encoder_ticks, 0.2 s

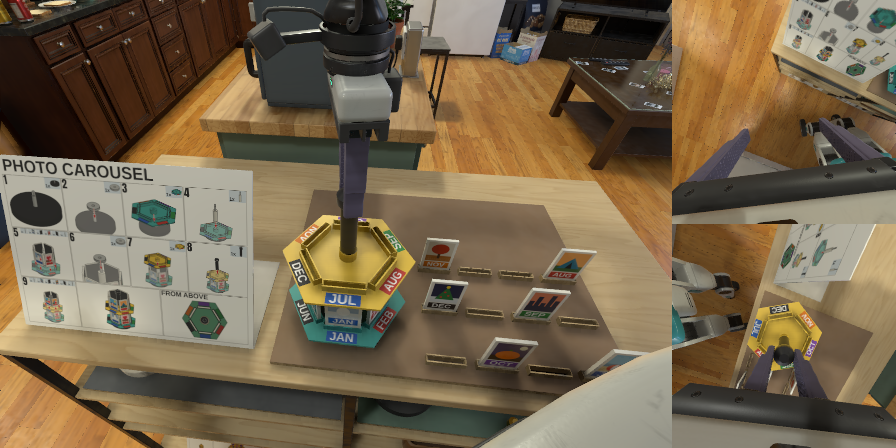R joints 126 42 -114 102 -64 87 164, 442 -204 1070, 0 0 -100, 94 -35 0, 35. L joints -15 132 29 95 131 -93 23, 402 362 1176, 0 0 -100, 0 -100 0, 128. Torso joints 376. Base. Head -26 44. Camera 144 -36 1349, 65 -32 -69, -44 -90 0
3483,2526,752,3210,1321,3034,3913,35,1878,3548,2377,3135,3536,984,2311,128,376,0,0,2048,1752,2548

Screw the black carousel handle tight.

3482,2523,752,3206,1321,3034,3918,50,1877,3547,2377,3134,3536,984,2311,128,376,0,0,2048,1752,2548
